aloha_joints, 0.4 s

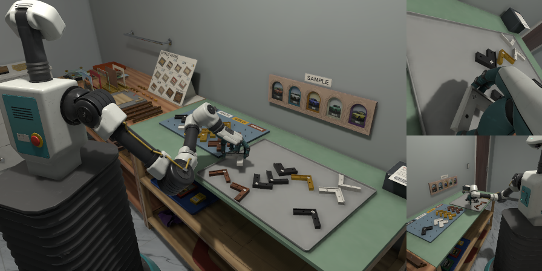R joints 6 45 110 7 -103 83, 403 -517 61, 0 -3 -100, 21 -98 3, 69, tips 15 6 125, 24 90 126, 7 90 125, -10 43 56, -22 41 51. Torso joints 268. Base. Camera -654 -840 754, 81 35 -47, 37 -93 -6
[0.105, 0.784, 1.925, 0.117, -1.795, 1.441, 0.72, 0.015, 0.006, 0.125, 0.024, 0.090, 0.126, 0.007, 0.090, 0.125, -0.010, 0.043, 0.056, -0.022, 0.041, 0.051, 0.268, 0.000, 0.000, 0.000]

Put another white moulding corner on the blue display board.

[0.122, 0.764, 1.917, 0.096, -1.802, 1.420, 0.56, 0.017, 0.041, 0.119, 0.023, 0.071, 0.125, 0.006, 0.072, 0.122, -0.010, 0.044, 0.056, -0.021, 0.041, 0.051, 0.268, 0.021, 0.011, 0.066]
